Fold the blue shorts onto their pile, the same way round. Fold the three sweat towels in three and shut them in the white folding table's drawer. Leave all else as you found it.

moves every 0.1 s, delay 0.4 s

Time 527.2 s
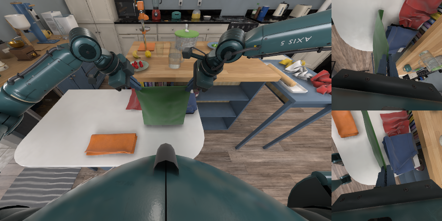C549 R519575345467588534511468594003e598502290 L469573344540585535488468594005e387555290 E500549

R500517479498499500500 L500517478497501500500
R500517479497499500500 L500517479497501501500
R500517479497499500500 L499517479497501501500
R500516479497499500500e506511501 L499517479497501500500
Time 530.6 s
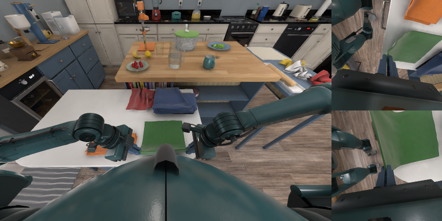C549 R520617294466594502500498600003e606531294 L469615293542590502501497600005e375567267 E500549

R500516508492497500500e494507506 L500516509491504501500
R500514511490496499500 L499514513490505501500
R500512514488496499500 L500512516489505500500
R500511515488496500500 L500511516489505500500
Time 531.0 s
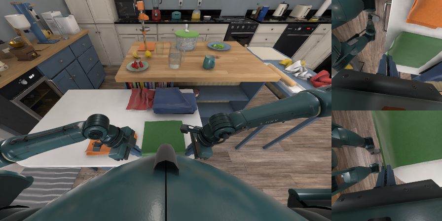C549 R520623295466594494497505600003e605536295 L469621294543590495505503600005e376569267 E500549

R500510515489496500500 L500510516489505500500
R500511515489496500500 L500511516490505500500
R500511515489496500500 L499511517490505500500
R500511515489496500500 L499512516490505501500
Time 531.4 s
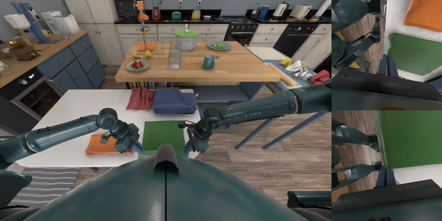C549 R520629301467592477492522597003e600540299 L469628300541588477512520597005e382573274 E500549

R500512515490496500500 L500513516490505501500
R500512515490496500500 L500513515491505500500
R500513514490496500500 L500514515491504500500
R500513514491497500500 L500514515492504500500
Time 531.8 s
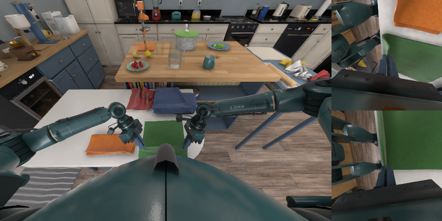C549 R520634307469587460486537592003e595547302 L469633307539583461519534592005e390577281 E500549

R500514513492498500500 L500515514493504500500
R500514513494498500500 L500515513494503500500
R500514511495498500500 L500514511495502501500
R500512509496498500500 L500512510496502501500
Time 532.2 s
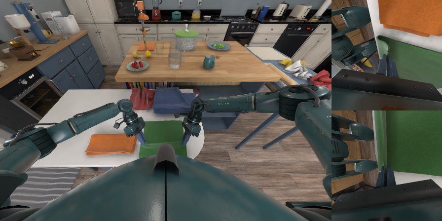C549 R520638313471581448482548586003e588553304 L469638312537578449524545586005e397579286 E500549

R500509506497499500500 L500509508497502500500
R500505504498499500500 L500506505498501500500
R500503502 L500504502
R500501501
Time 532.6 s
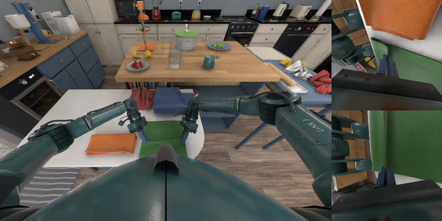C549 R520644318473575440479556580003e579560306 L469644317534573441527552581005e407581291 E500549

hold
hold
hold
hold
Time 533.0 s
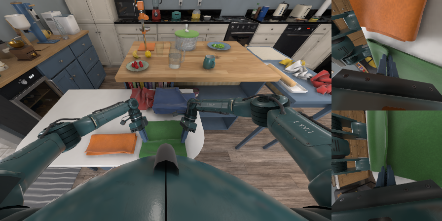C549 R520646319473574438478558579003e575563307 L469646319534572439528554579005e412582293 E500549

L499500500
hold
L499500500499501500500
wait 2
L500500500500500500500
hold
R500500501 L499500501
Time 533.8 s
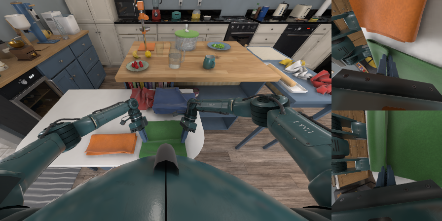C549 R520646319473574438478558579003e575563307 L469646319534571439529554579005e412582293 E500549

R500500503500500500511 L499500502500500500510
R500499501 L500499501500500500509
R501498499500500500513 L499499499500500500510
R501498498 L499498498
R501499497500500500508 L499498497500500500512
R501498497 L499498497
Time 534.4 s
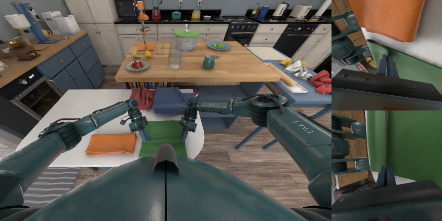C549 R519646320473574438478558579006e575563307 L468646320534572439528554579009e412582293 E500549

R501498498 L499499497
hold
R500500499
hold
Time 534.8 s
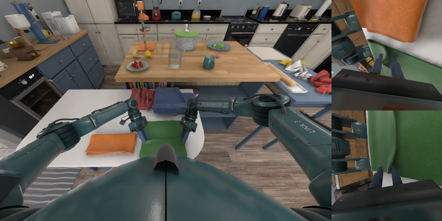C549 R520645319473574438478558579026e576563306 L468645319534572439529554579026e411581293 E500549

hold
hold
R502495504 L498494505
R504489509 L495488510500500500518
R506483515 L493483515
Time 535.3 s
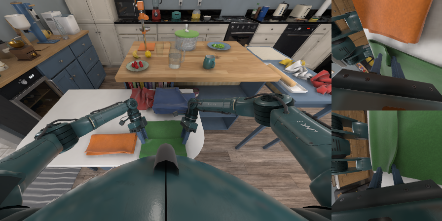C549 R520645318473574438478558579026e577562306 L468645318534572439528554579026e410582292 E500549

R506482517500500499518 L493482518e502487510
R503484521504501497500 L496485520504498503500
R500490522508502496500 L499491521508497507500
R497494522511503494500 L502494520510496509500
R496497521511503493500e493485506 L504496520511496509500
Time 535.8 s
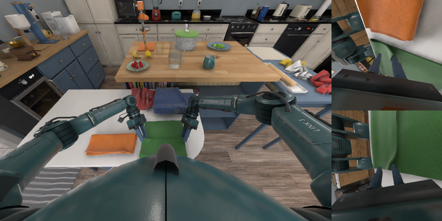C549 R522640323473574438479558579027e577559307 L466640323534572439528554579040e410578295 E500549

R495497522511503494500 L505497520511496508500
R496498522511503494500 L504497520511496508500
R497500521511503493500 L504499520511496509500
R497502521512502493500 L503502519511496509500
